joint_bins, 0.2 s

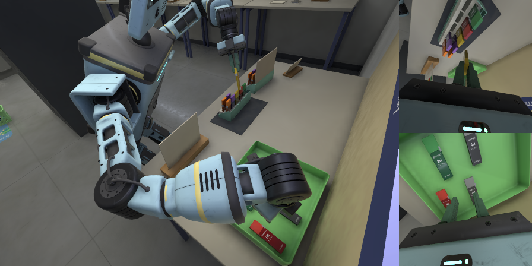R joints 116 65 -76 74 -85 90 -125, 570 -486 86, 13 19 -97, 70 68 22, 35. L joints 147 40 -101 114 110 -52 -27, 480 44 194, 19 -55 -81, 96 -8 27, 8. Torso joints 366. Base. Camera 459 -692 582, -18 67 -72, 98 11 -13

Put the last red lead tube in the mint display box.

132 122 118 108 106 144 94 81 136 137 125 150 117 116 114 13 129 128 128 128
